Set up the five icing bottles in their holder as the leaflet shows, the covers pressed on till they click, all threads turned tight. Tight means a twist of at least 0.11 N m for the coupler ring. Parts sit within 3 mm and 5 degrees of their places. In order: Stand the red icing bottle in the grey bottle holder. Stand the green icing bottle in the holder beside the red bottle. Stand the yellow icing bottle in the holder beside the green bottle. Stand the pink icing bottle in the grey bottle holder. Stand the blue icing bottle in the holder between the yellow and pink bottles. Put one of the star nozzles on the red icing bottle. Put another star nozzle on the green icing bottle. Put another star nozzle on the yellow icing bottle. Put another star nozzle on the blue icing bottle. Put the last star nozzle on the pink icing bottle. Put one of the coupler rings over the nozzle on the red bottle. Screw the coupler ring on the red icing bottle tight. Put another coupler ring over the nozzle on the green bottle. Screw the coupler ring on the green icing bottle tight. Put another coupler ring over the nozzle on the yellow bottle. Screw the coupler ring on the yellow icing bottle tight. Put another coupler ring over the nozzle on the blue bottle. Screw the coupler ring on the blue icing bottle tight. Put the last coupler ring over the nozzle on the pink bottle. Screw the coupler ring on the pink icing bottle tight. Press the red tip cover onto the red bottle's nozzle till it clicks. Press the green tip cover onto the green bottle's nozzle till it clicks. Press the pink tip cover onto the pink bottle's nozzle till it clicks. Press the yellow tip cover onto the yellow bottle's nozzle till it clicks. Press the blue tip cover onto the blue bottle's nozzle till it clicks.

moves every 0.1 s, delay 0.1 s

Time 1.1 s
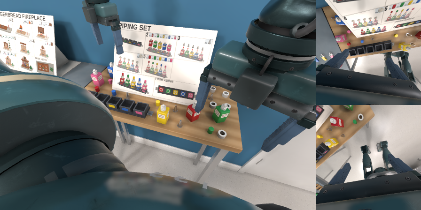C547 R533551284500600500575500433110e595507245 L457551367500600500575500434110e405508314

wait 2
L500501500500500499500
L501503499500499498500
L503505498499499497500
L505507498499498495500e495514503
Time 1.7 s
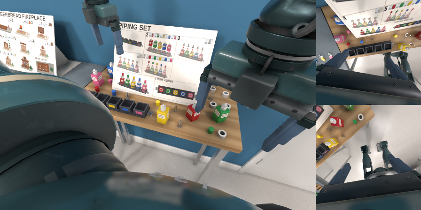C547 R533551284500600500575500434110e595507245 L457552367502600500576499434110e405509314

L507509497499498494500e493519503
L509510496498498493500e493521503
L512510496498498492500e495523505
L517511495498499491500e495527506
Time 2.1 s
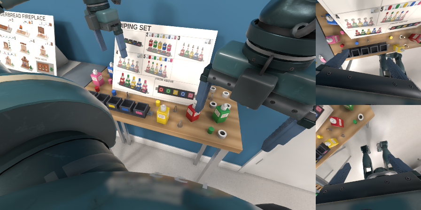C547 R533551284500600500575500434110e595507245 L461556365512599498577490437110e402515315

L521511494497500490500e498529509
L524510493497500490500e501528510
L527509492497500491500e504526511
L529507490497501492500e506527513
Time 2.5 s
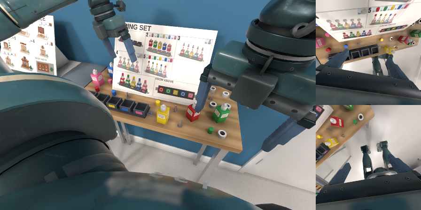C547 R533551284500600500575500434110e595507245 L470560363525597495575477438110e401527318

L529505489496502493500e509525514
L527503489496502494500
L525502489495502496500e513517513
Re500500500 L523500488496502498500e514512514
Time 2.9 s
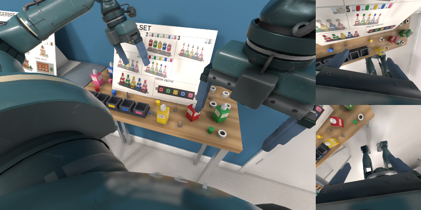C547 R532551284500600500575500434110e594507245 L481562358534593489571467438110e405537324

L521499488497503500500e515509515
Re500501500 L520497488497503502500e516504514
L519496488497503503500e517501515
Re500500500 L517495490499503504500e516496512
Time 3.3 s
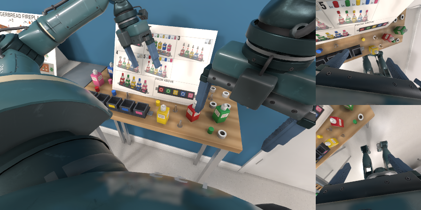C547 R532551284500600500575500434110e595508245 L490562354532593483569464437110e411541330

L516494490500503505500e516495513
Re500499499 L514492490501502505500e516491511
L513492490502502506500e516489509
L510491492503502506500e515487508
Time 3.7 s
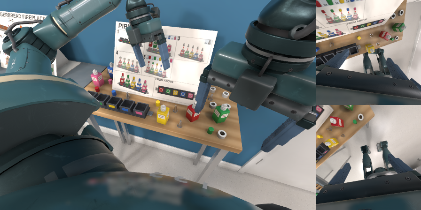C547 R532552284500600500575500434110e594507245 L496559349525595482569469434110e418539335

L509490493503502507500e514484507
L507490494504501507500e513484506
L505489496505500507500e511482504
L503490497505499506500e509482502
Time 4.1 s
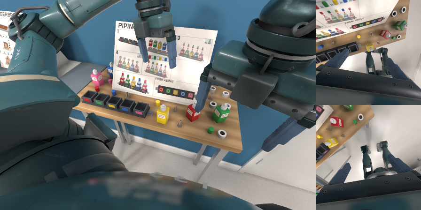C547 R532551284500600500575500434110e594507244 L500555346515598487570480431110e424533338

L501490497505499506500e508483501
L500491497505499506500e509484501
L500491498504499505500e507485500
L499492499504498505500e505486499
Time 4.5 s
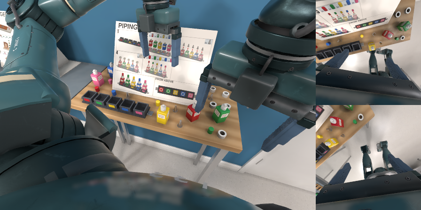C547 R532551284500600500575500434110e594507245 L500551345506600494572491432110e428525339

L498493500504498504500e503487498
L499494500503499503500e503491499
L499495500502499502500e502493499
L499497500502499502500
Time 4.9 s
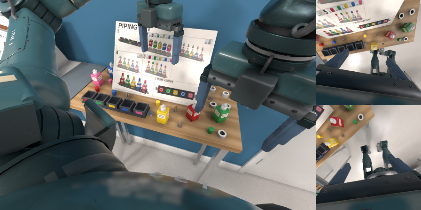C547 R532551284500600500575500434110e594507245 L500548345501600499574498433110e430520338

hold
hold
hold
B501499502
B505497512
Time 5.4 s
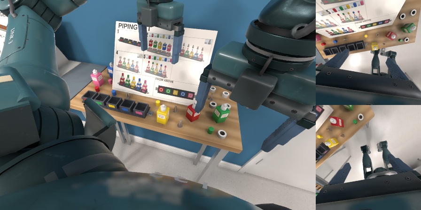C547 R532551284500600500575500434110e594507244 L500548345500600500575500433110e430519338

B510492528
B517488545
B522484558
B526482567
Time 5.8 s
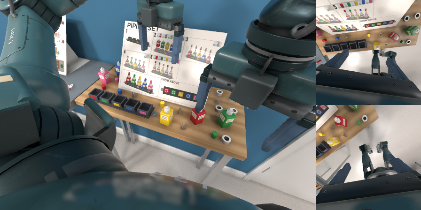C547 R533551284500600500575500434110e594507242 L500548345500600500575500433110e431519339

B528481572
B528481571
B525483566
B521485557
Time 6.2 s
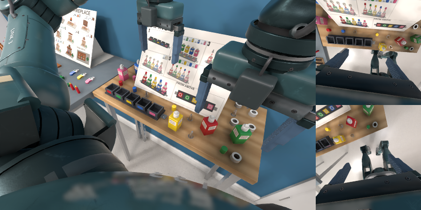C547 R532551284500600500575500434110e593507242 L499548345500600500575500433110e431519339

B517488545
B511492529
B505497513
hold
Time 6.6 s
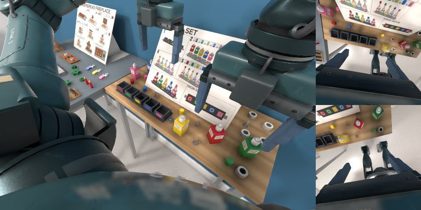C547 R532552284500600500575500434110e594507244 L499548345500600500575500433110e430519338

hold
hold
hold
hold
R511500490 L505496496500502500460
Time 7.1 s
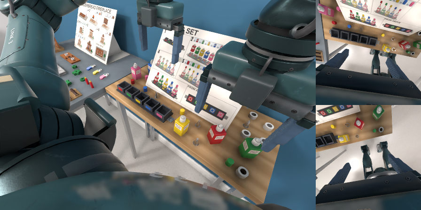C547 R532551284500600500575500434110e594507245 L500548345500600500575500433110e430519338

R523500480 L512493491500505500460
R534500471 L525498482500509500460
R539500466 L535507475500513500460
R541500463 L541512471500515500463
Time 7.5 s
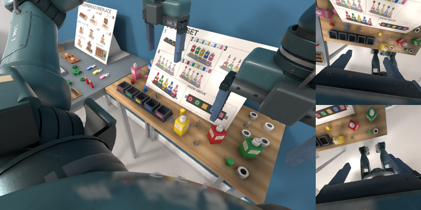C547 R541552277500600501575500434110e602509237 L505546341500600500570500428088e435517339

R541499463e529509451 L543513469499515500500e539489505
R542499463e526510447 L544513468499515499500e541489504
R542499464e522513445 L543514468500516499500e544492502
R541500464e518516445 L542516469500516499500e545496501
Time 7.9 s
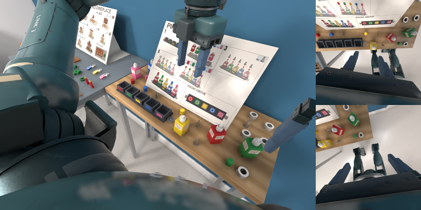C547 R558551262500600501575500433110e615513216 L522551329500600500553500415052e451512342

R542500464e513518442 L542520470499516500500e546500500
R542499464 L539526473499515500500e543503498
R542500463 L534534475500515499500e539510498
R541500464 L526541481500515499500e531517500
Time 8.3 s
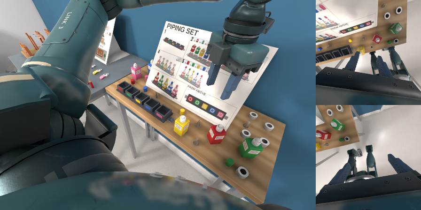C547 R575551246500600501575500433110e621521192 L540560316499600500532500405051e470512342

R542500464 L518546486499515499500e524521501
R542500465 L510542492500512499500
R541499465e485515450 L504533496500508499500
R534499470e483506457 L501518499
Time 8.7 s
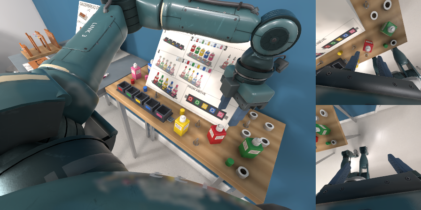C547 R593551231500600500575500433110e618529168 L548578310500600500512500401051e481519342

R526500478500500499500e484499469 L500506500
R515500489
hold
R501500500
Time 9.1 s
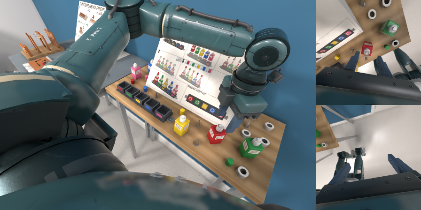C547 R604552221500600500575500434110e612530155 L549582310500600500509500400051e481522342

hold
L500502501
L500510502500500501500
L500520504
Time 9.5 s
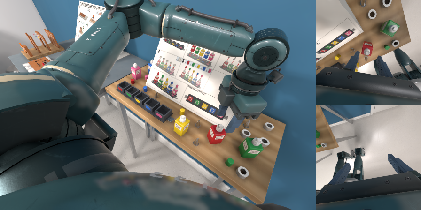C547 R604552221500600500575500434110e612530155 L549583310500600500509500400051e481522342

L500530503500500501500
L500535501
L500530500
L500519500
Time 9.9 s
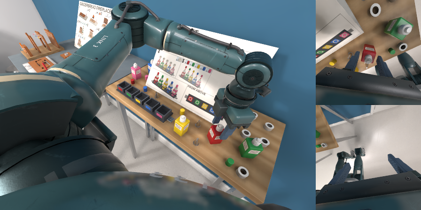C547 R604552221501600500575500434110e613530155 L549596311499600499509500400051e483528343

L500509500
hold
hold
hold
L500500500500500500484
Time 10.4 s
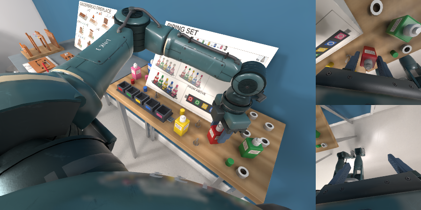C547 R604552221501600500575500434110e612530155 L549599311499600500509500400051e483531343

hold
hold
hold
L499492501500498500500e499491499
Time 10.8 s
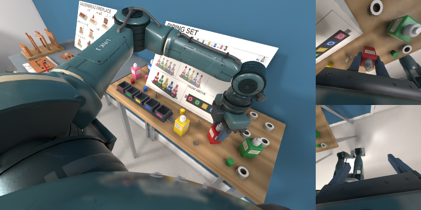C547 R604552221501600500575500434110e613530155 L549599311499600500509500400037e483531343

L498478502500496500500e496485499
L492468509500493500500
L482469519500490500500
L473478530500488500500
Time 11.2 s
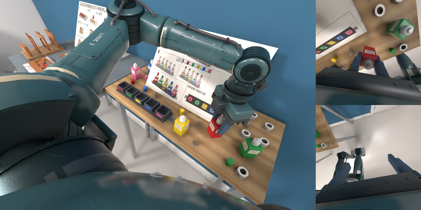C547 R604552221500600500575500434110e612530155 L546590314499600500517500401037e480526343

L466490537500487500500
L463498541501486501500
L462501541501486501500e455502501
L463501541500486500500e454504499
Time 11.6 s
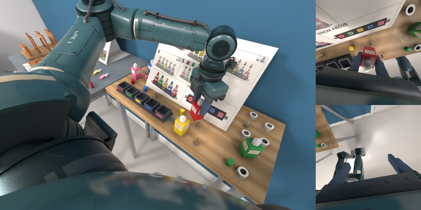C547 R604552221500600500575500434110e613530155 L532586329499600500535500406037e463525346

L463501540500487500500e457506497
L462501541500487501500e461507495
L462501541501486501500e465507493
L462500541501486500500e465506491
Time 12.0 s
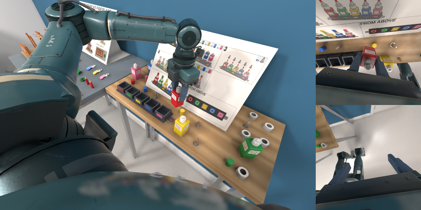C547 R604552221500600500575500434110e612530155 L516587346499600499553500415037e444528345

L463500540501486500500
L463501540500486501500
L463501541500486501500
R500500500 L462501540500489500500
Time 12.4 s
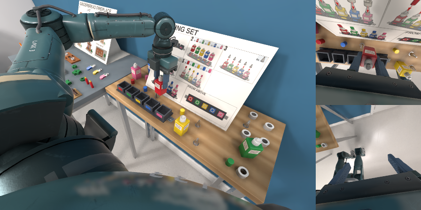C547 R604551221500600500575500434110e613530155 L500587363499600499569500428037e431530341

L461500539501493500500
L459501537501496501500
L457501532e485502492
L452502523
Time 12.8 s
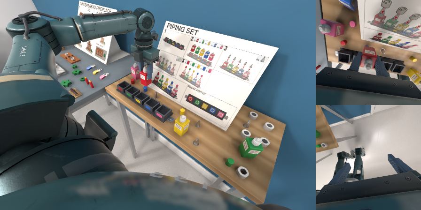C547 R604551221500600500575500434110e613530155 L484587379499600499576500435037e423533338

L448502510
L451503498500500500500
L461502490
L474501489
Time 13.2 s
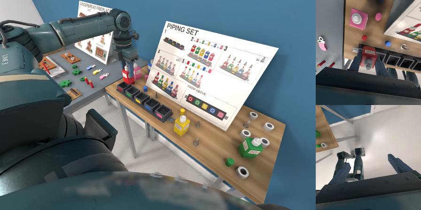C547 R604552221501600500575500434110e613530155 L463589382499600499576500435037e413537331

L488500494
L498500499
hold
hold
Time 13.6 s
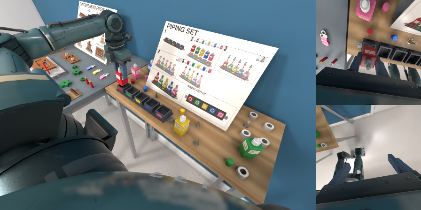C547 R604552221500600500575500434110e612530155 L458589380499600499576500435037e407539326

hold
L500506501499500499500
L500513501
L500516501499501499500
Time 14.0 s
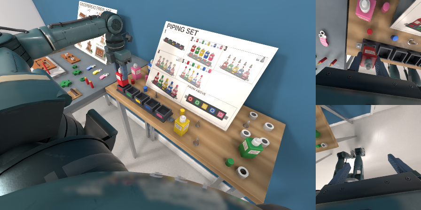C547 R604552221500600500575500434110e612530155 L459591380500600499576499435037e407539326

L500515500500501499500
L500514500
L500511500
L500506500
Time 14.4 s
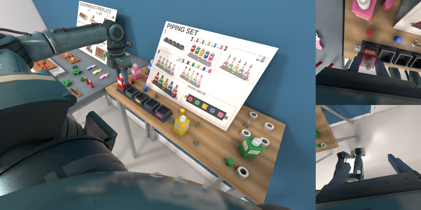C547 R604552221501600500575500434110e613530155 L459597380501600498575498434037e407539326

hold
hold
L500501500500500500514
hold
hold
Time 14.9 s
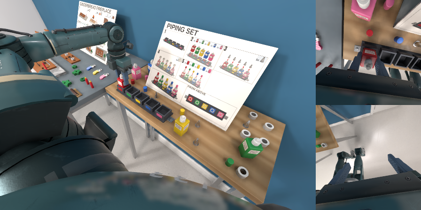C547 R604552221501600500575500434110e612530155 L459598380501600499575499434040e407539327

hold
L500497500
L500484500500499500500
L502469499
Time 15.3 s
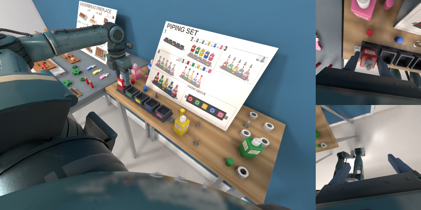C547 R604552221500600500575500434110e612530155 L459598380501600499575499434051e407539326

L510459494500497500500
L519457488500495500500
L530467480500494501500
L538480473500494501500
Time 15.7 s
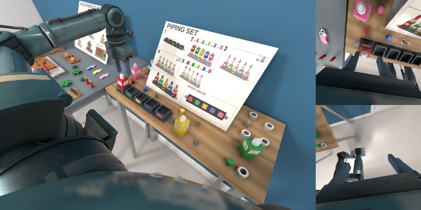C547 R604552221501600500575500434110e613530155 L462583378501600499578499438051e408538327

L543492469500494500500
L544500467500493500500e516491511
L545503467500493500500e519489513
L545503468500494499500e523487514
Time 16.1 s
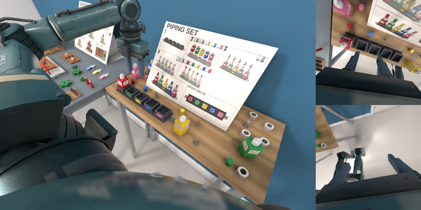C547 R604552221501600500575500434110e613530155 L479578365500600499584500445051e414535332

L545503468499494499500
L545503467499494500500
L545504467500493500500
L545503467500493499500
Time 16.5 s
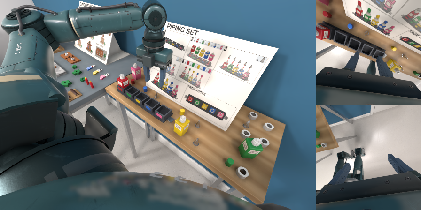C547 R604552221501600500575500434110e613530155 L498579352499600499588500453051e426530338

L545503468500494499500e541487512
L545503468500494500500
L544503468500494500500
L544503467499494499500
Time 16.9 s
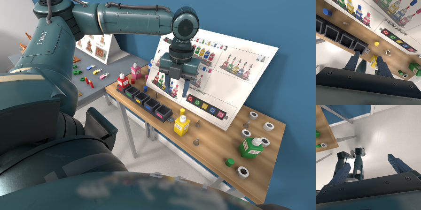C547 R604551221501600500575500434110e613530155 L517580338499600500592501461051e443524344

L544503468499494499500
L545503468500493500500e553490498
L545503467500493500500
L544502467500494499500
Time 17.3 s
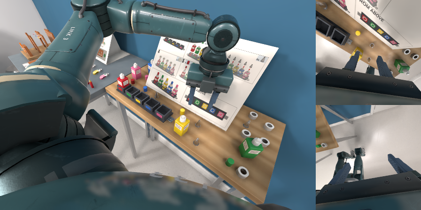C547 R604551221501600500575500434110e613530155 L536581325499600499595501470051e465522345

L544503468500494499500
L545503468500494500500
L545504467500494500500e550498480
L543505468500495499500e546500478
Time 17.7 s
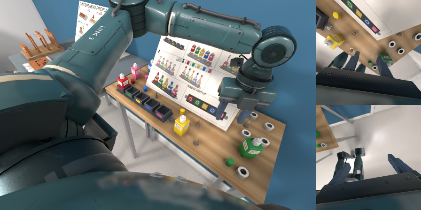C547 R604552221501600500575500434110e613530155 L555582311499600499598501479051e487521340

L536506473500496499500e538502479
L528507480
L515505490500499500500
hold
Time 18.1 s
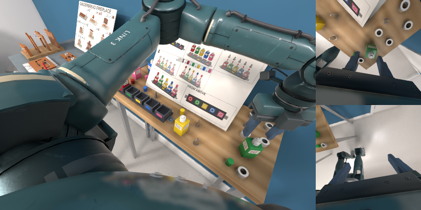C547 R604551221500600500575500434110e612530155 L570585300499600499599501485051e503521331

L500500500
hold
L500501500
L500508500
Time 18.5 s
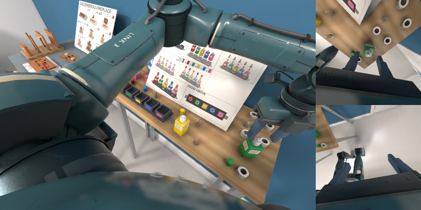C547 R604551221501600500575500434110e613530155 L572585299499600499599501485051e505522330

L500517500
L500525500500501499500
L500528500
L499523501
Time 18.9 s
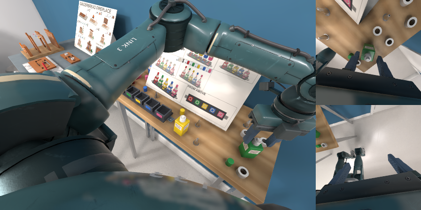C547 R604551221500600500575500434110e613530155 L572593299500600499599500485051e506525331

L499516500
L500507500
hold
L500500500
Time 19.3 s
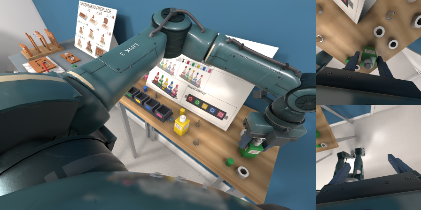C547 R604551221501600500575500434110e613530155 L572599299500600499599500485051e506529331

hold
L500500500500500500484
hold
hold
hold
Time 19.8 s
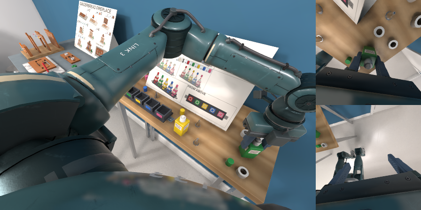C547 R604551221500600500575500434110e613530155 L572599299500600499599500485038e506529331

L499498501
L497489507500501500500
L493478515500503500497e486486507
L485473526500505500500e477484512
